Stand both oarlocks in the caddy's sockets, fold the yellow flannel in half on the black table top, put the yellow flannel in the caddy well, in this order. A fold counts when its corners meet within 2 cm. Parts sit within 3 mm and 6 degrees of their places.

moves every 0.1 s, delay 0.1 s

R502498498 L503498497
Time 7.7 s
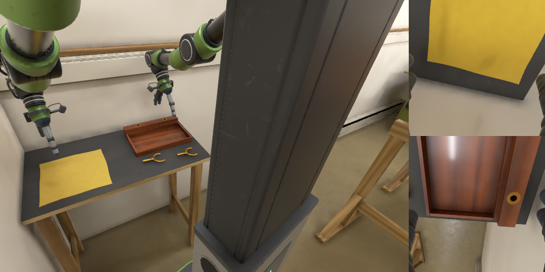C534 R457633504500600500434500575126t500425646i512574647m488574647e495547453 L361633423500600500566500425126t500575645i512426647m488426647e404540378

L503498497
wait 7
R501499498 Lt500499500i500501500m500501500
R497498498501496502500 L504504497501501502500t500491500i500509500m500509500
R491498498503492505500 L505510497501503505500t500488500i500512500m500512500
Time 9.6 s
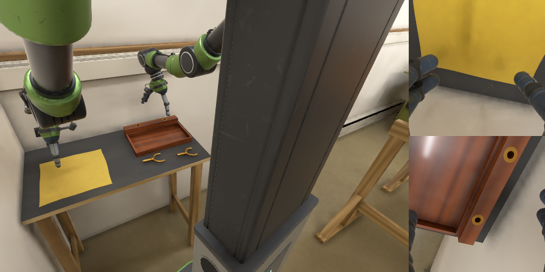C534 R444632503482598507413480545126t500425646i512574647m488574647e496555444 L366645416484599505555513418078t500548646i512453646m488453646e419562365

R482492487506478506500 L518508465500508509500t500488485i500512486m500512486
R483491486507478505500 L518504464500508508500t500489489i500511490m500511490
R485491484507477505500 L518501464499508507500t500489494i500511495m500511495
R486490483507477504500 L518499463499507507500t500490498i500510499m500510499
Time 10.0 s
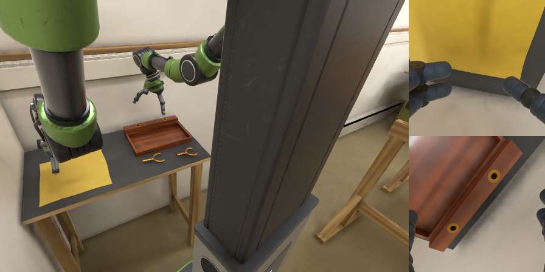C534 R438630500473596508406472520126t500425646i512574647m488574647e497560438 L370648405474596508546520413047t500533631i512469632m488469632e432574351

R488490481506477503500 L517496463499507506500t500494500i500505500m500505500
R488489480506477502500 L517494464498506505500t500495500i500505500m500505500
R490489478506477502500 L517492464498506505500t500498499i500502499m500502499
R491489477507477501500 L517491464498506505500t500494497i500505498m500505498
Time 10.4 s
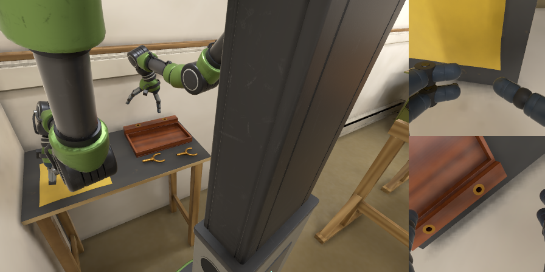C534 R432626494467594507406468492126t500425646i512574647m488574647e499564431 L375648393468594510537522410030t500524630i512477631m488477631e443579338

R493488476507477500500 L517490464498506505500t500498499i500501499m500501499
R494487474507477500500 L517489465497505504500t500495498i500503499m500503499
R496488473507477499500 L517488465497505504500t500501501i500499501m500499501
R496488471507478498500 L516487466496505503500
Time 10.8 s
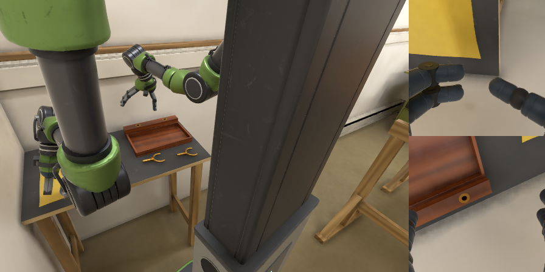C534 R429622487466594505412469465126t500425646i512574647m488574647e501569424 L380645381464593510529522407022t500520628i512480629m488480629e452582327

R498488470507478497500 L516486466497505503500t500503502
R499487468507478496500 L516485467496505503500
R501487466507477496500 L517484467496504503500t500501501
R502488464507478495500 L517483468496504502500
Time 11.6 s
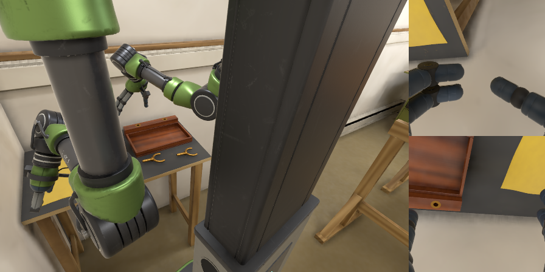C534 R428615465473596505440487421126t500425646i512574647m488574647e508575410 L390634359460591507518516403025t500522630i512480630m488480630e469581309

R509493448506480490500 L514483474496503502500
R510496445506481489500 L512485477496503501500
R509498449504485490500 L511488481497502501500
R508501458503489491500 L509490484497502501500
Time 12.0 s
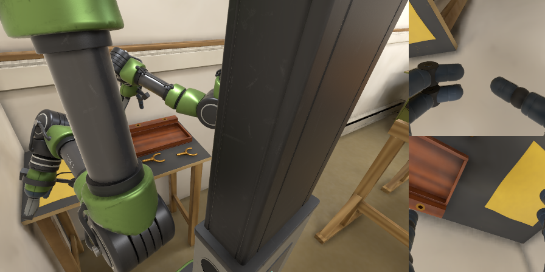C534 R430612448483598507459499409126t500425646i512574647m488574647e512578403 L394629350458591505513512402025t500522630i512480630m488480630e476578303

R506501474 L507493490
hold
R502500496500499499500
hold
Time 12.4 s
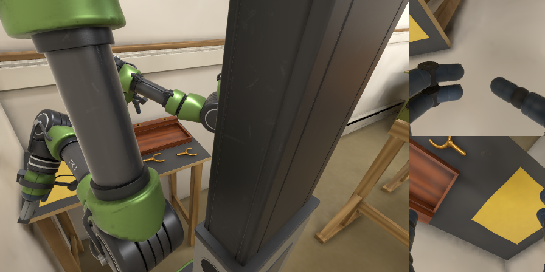C534 R432613437490599508468504405126t500425646i512574647m488574647e514578400 L396626345457590504512510401025t500522630i512480630m488480630e479577300

hold
L501499499
hold
hold
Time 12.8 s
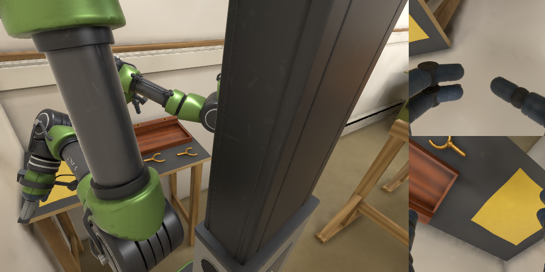C534 R431613437491599508469505405126t500425646i512574647m488574647e514578400 L396626345457590504512509401025t500522630i512480630m488480630e479577300

R502499499
hold
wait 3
B499494497
B497484492
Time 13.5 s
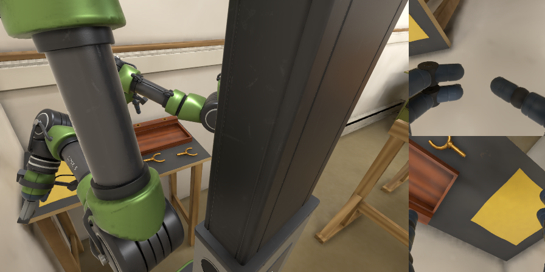C534 R432613437491599508469504405126t500425646i512574647m488574647e514578399 L396626345457590504512509401025t500522630i512480630m488480630e479577300

R503499501 B494472487
B491461482
B488451477
B486443473
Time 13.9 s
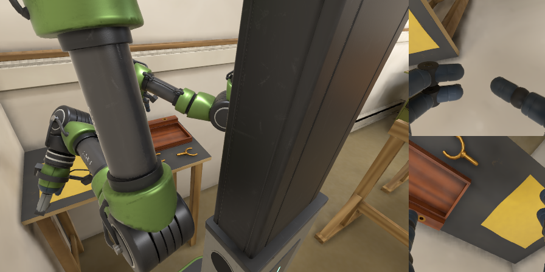C534 R443613444491599508465505406126t500425646i512574647m488574647e525578404 L404627354458591505508510401025t500522630i512480630m488480630e486577305

B485438470
B484434468
B484433467
B484434468
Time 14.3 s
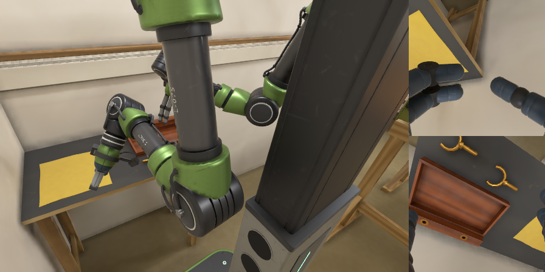C534 R476613461492599509458504409126t500425646i512574647m488574647e553578415 L430626375458590509500509400025t500522630i512480630m488480630e506577319

B485437469
B486441472
B488448475
B490456479
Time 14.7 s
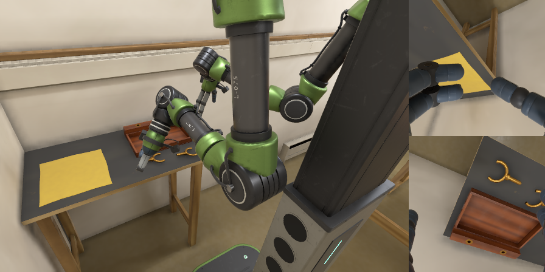C534 R511613477492599509450504414126t500425646i512574647m488574647e583578423 L457626394459590512491509401025t500522630i512480630m488480630e528577332

B492467484
B495478490
B498490495
B503496498
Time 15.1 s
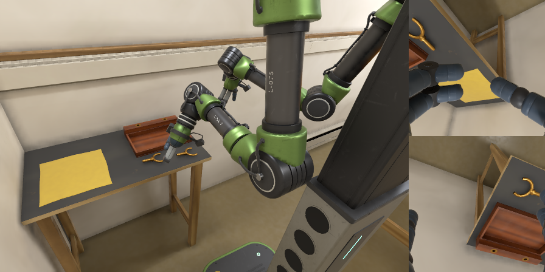C534 R531613484492599510446504416126t500425646i512574647m488574647e600578426 L473626404459590514486509401025t500522630i512480630m488480630e541577339

B509494499
B518487498
B525481497
B532475496
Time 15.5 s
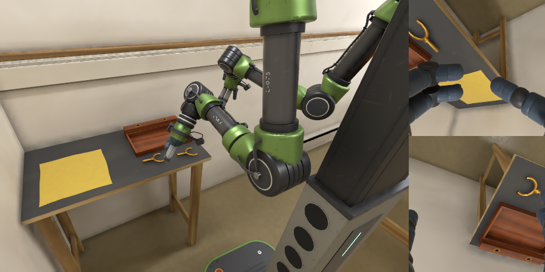C534 R531612486493599511445505416126t500425646i512574647m488574647e602578431 L473626407460590515486510402025t500522630i512480630m488480630e542577343

B538470495
B544466494
B549463494
B553460493
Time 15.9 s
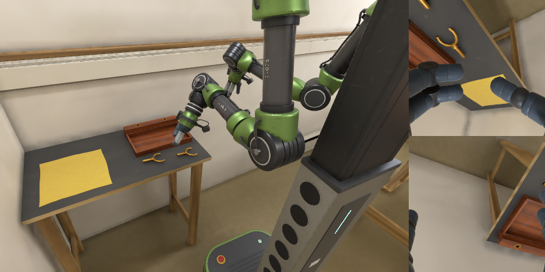C534 R538612507493599510444504417126t500425646i512574647m488574647e606578449 L478626429460590515484509402025t500522630i512480630m488480630e545577362

B556458493
B557456492
B558455492
B558455492
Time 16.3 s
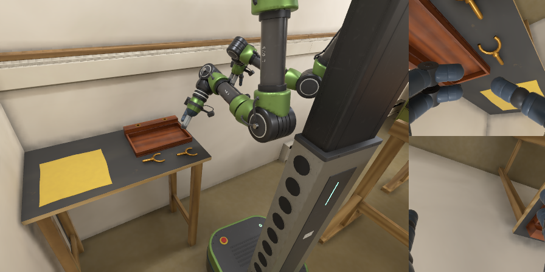C534 R545613536493599510442505418126t500425646i512574647m488574647e613578477 L484626459460590516483510402025t500522630i512480630m488480630e550577391

B557457493
B554459493
B551461493
B547464494
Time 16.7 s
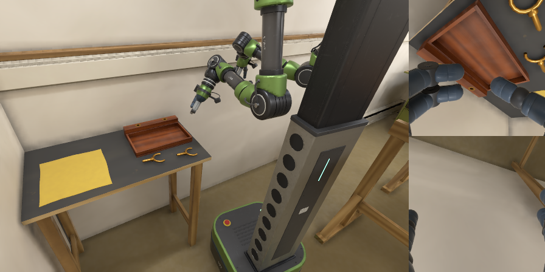C534 R555613566493599510441504420126t500425646i512574647m488574647e621578505 L492626490460590516480509402025t500522630i512480630m488480630e556577421

B541468495
B535473496
B529478496
B522484497
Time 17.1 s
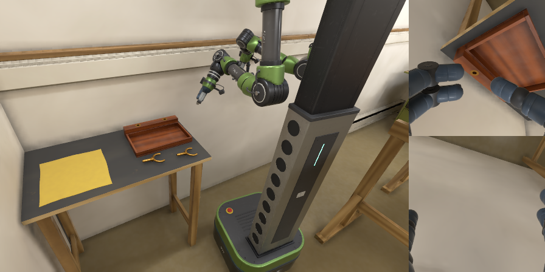C534 R562613588494599510439504421126t500425646i512574647m488574647e627578526 L498626514461590517479509403025t500522630i512480630m488480630e562577443

B514490498
B506495499
hold
hold
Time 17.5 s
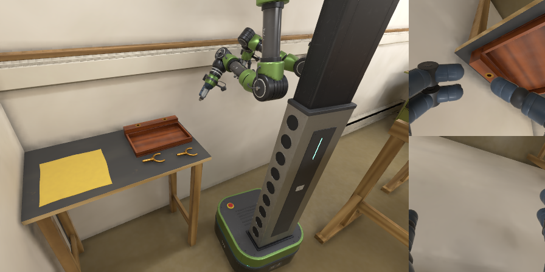C534 R565613597494599510439504421126t500425646i512574647m488574647e630578534 L501626522461590517478509403025t500522630i512480630m488480630e563577451

hold
hold
hold
hold
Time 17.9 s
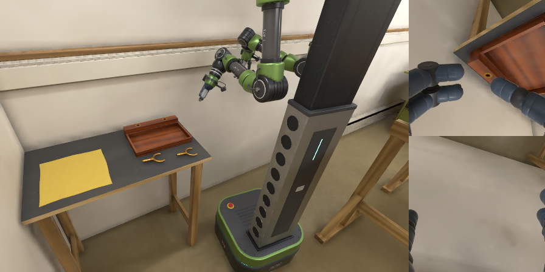C534 R564612595494599511439505421126t500425646i512574647m488574647e630578534 L500626521461590518478510403025t500522630i512480630m488480630e563577451

hold
hold
hold
R501501499 L501501499
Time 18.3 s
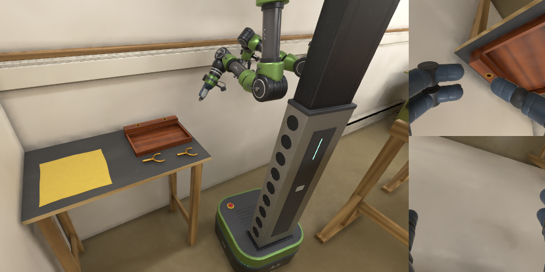C534 R564613596494599510439504421126t500425646i512574647m488574647e630578534 L500626522461590517478509403025t500522630i512480630m488480630e563577451

R501506500e499506501 L501506500e500507501
R501514500e499514501 L501514500e500515501
R501523500e500523500 L501523500e500523500
R501530499e501527500 L501530499e500527500
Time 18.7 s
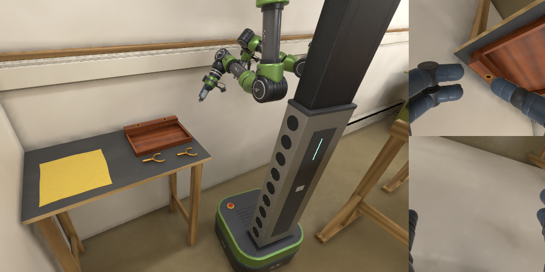C534 R564614596494599510439504421126t500425646i512574647m488574647e630580534 L500628522461590518478509403025t500522630i512480630m488480630e563579451

R501533499e501528499 L501533499e500528500
R501531499e501528500 L501530499e500528500
R501527499e500527500 L501527499e500528500
R501526499e500527500 L501526499e500527500
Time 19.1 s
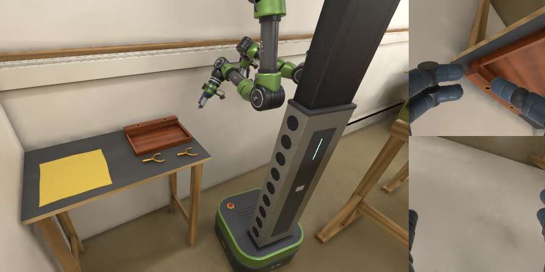C534 R564625596494599510439504421126t500425646i512574647m488574647e630589534 L500639522461590518478509403025t500522630i512480630m488480630e563588451

R501526499e500527500 L501526499e500527500
R501526500e500527500 L501527500e500527501
R501526500e500527500 L501526500e500527501
R501523500e499527501 L501523500e500527501
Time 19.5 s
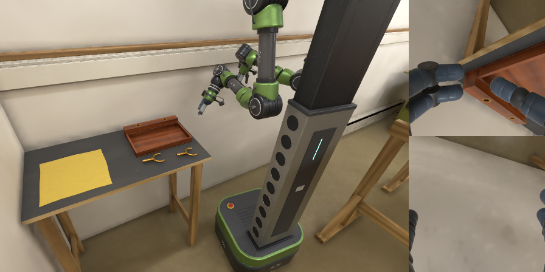C534 R564634596494599510439504421126t500425646i512574647m488574647e630598533 L500648522461590518478509403025t500522630i512480630m488480630e563597451

R501517499e498524501 L501516499e500525501
hold
L501503499
hold
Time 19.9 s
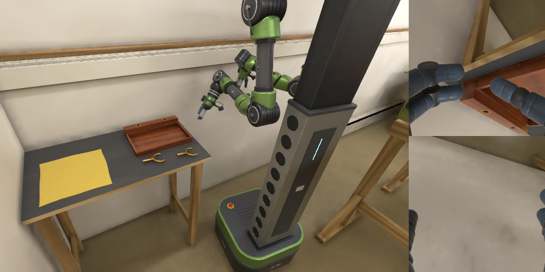C534 R564640596494599510439504421126t500425646i512574647m488574647e630606534 L500654522461590518478509403025t500522630i512480630m488480630e563605451

hold
hold
hold
L494496490498500496500
L487492479495501493500
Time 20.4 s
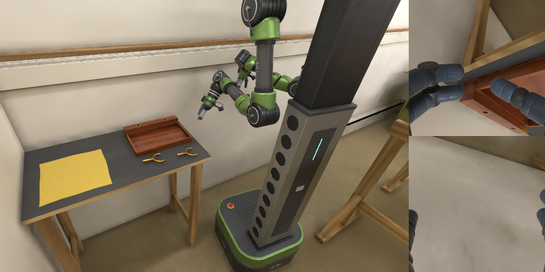C534 R564640596494599510439504421126t500425646i512574647m488574647e629606534 L500654522461590518478509403025t500522630i512480630m488480630e563605451

L481489466494500489500
L485491471495500491500
L492495482
L498498493
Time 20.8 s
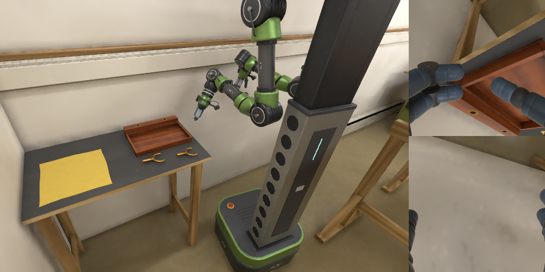C534 R564641596494599510439504421126t500425646i512574647m488574647e629606534 L495652514470595513479506402025t500522630i512480630m488480630e568605455

L500499498499500500500
hold
hold
hold
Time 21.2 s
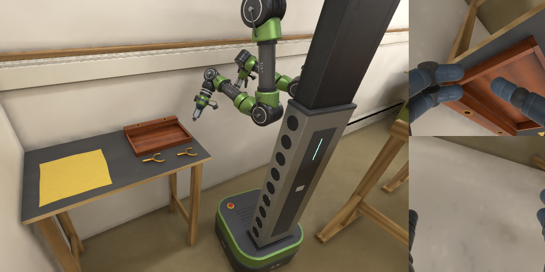C534 R564641596494599510439504421126t500425646i512574647m488574647e629606534 L494651512471595511479505402025t500522630i512480630m488480630e568606456

hold
L502500499
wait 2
L502499499
hold
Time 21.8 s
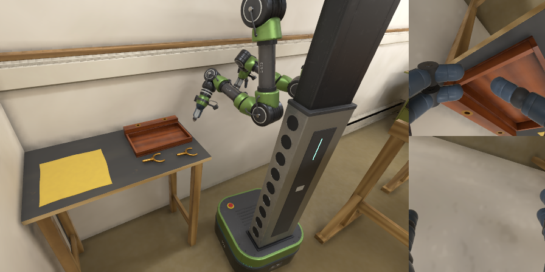C534 R564641596494599510439504421126t500425646i512574647m488574647e629606534 L495651512471595511479505402025t500522630i512480630m488480630e568606456

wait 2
L488496506502499502500
L475492510503498503500
L461491505504496502500
L457493491503494501500
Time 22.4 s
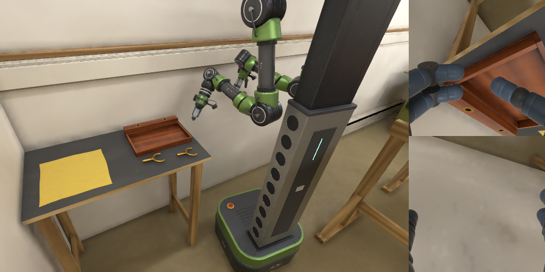C534 R564640596494599511439504421126t500425646i512574647m488574647e629606534 L492650513470595512479506402025t500522630i512480630m488480630e567606458

L466499467500492497500
L480506447498491495500
L495511433496491492500
L506513428496491491500
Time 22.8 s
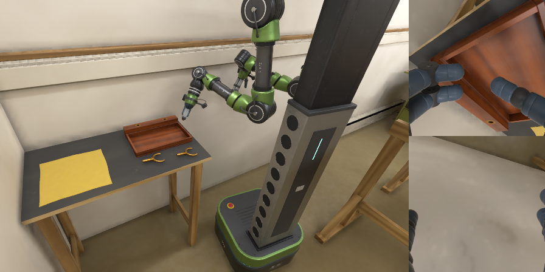C534 R564641596494599510439504421126t500425646i512574647m488574647e630606534 L479650507471595512487508401025t500522630i512480630m488480630e566608467

L515514429496491490500
L523514432496491489500
L532515437496491488500
L537515442497491488500
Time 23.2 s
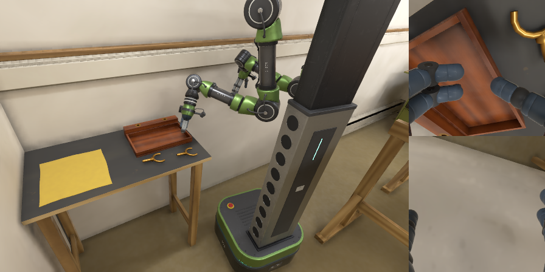C534 R564640596494599510439504421126t500425646i512574647m488574647e630606534 L481654484481598506498505400025t500522630i512480630m488480630e574607471

L537513452498492490500
L532510463499494492500
L522506478499496495500
L511503489499498497500
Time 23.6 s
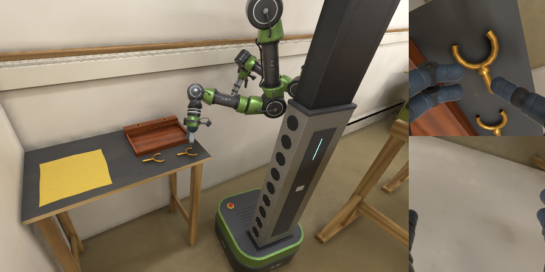C534 R564641596494599510439504421126t500425646i512574647m488574647e629606534 L492659466493600502507503400025t500522630i512480630m488480630e580605477

hold
hold
hold
L500510499
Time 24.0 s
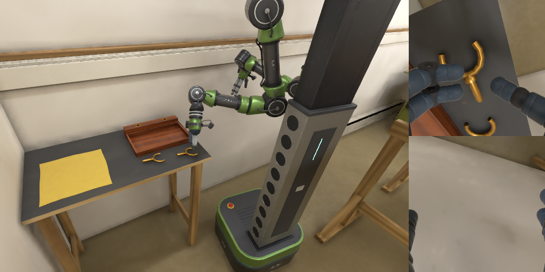C534 R564641596494599510439504421126t500425646i512574647m488574647e629606534 L494660463496600501509502400025t500522630i512480630m488480630e581605478

L499520499
L498529499
L498530499
L498527499
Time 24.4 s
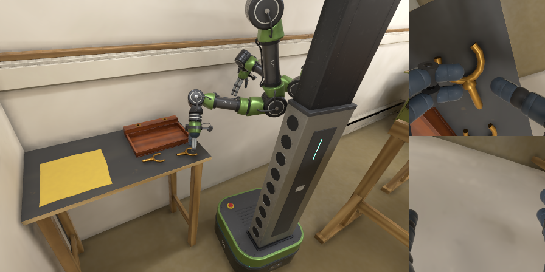C534 R564641596494599510439504421126t500425646i512574647m488574647e629606534 L494665463496600501509501400025t500522630i512480630m488480630e581605478

L500522499
L500518499
L501515499
L501510499
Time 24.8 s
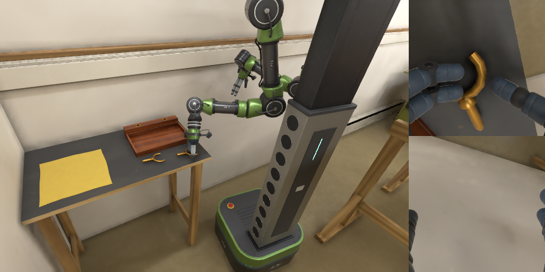C534 R564641596494599510439504421126t500425646i512574647m488574647e629606534 L493673463496600501509501400025t500522630i512480630m488480630e579606478

hold
hold
hold
Lt500498501i500504500m500504500
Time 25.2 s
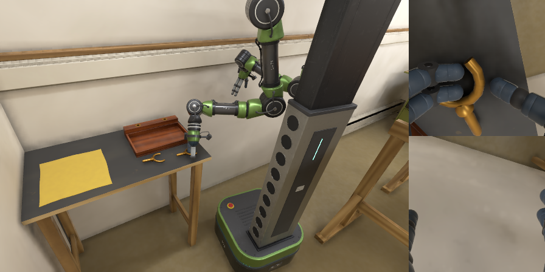C534 R565641596494599510439504421126t500425646i512574647m488574647e629606534 L493675463495600500509501400024t500521628i512480630m488480630e579606478

Lt500497501
Li500505500m500505500
L501504501t500497501i500505500m500505500
Lt500496501i500505500m500499500
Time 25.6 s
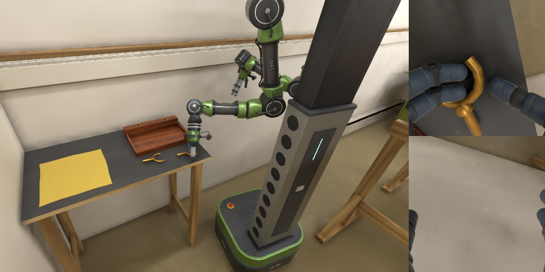C534 R565641596494599510439504421126t500425646i512574647m488574647e629606534 L493675463496600500509501400020t500520628i512483630m488483630e579606478

Li500505500m500499500
Lt500501501i500505500
Lt500501501i500500499m500501500
Lt500498499i500502499m500503499
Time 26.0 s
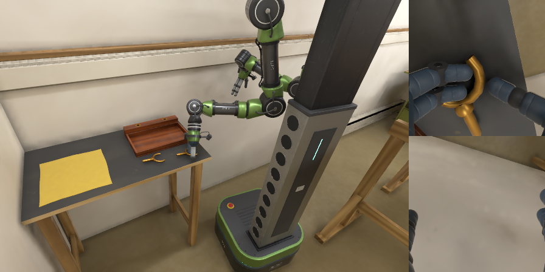C534 R565640596494599511439504421126t500425646i512574647m488574647e629606534 L493675463495600500509501400016t500519629i512488631m488483630e579606478

Lt500493497i500504497m500506498
Lt500488494i500508496m500508496
hold
L501501500t500491496i500507497m500506497
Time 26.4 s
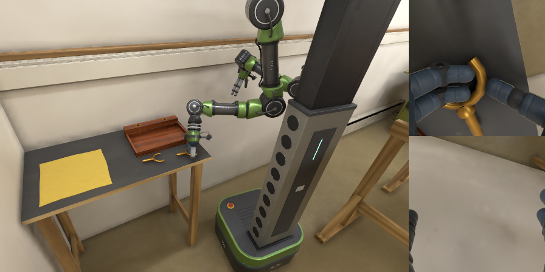C534 R565641596494599510439504421126t500425646i512574647m488574647e629606534 L493676463496600501509501400010t500516626i512490629m488487629e579606478

L501494500t500492497
L501486500m500506498
L501470500i500508497
L501458500501500500500t500492496m500507497
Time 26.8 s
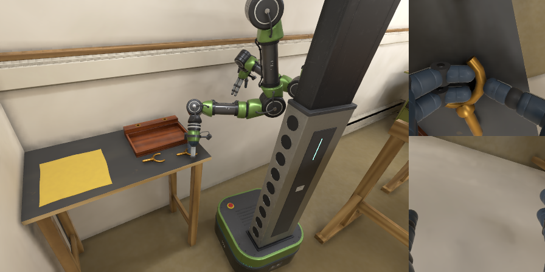C534 R564641596494599510439504421126t500425646i512574647m488574647e629606534 L493674463496600501509501400008t500514626i512490629m488488629e579606478

L499453505505498501500
L498456511510495502500i500510495m500508496
L496470518515491502500
L495484523518488503500
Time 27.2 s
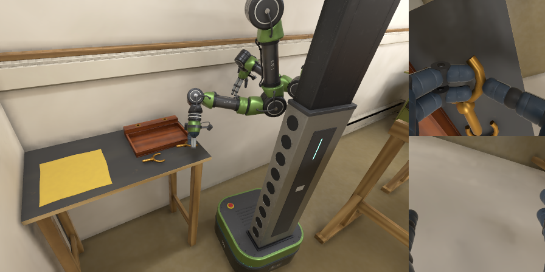C534 R564640596494599510439504421126t500425646i512574647m488574647e629606534 L493661465495600505511506401008t500514626i512490630m488488630e580605479

L494494525520487503500
L494498526520486503500
L493497525521486502500
L493497524521486502500
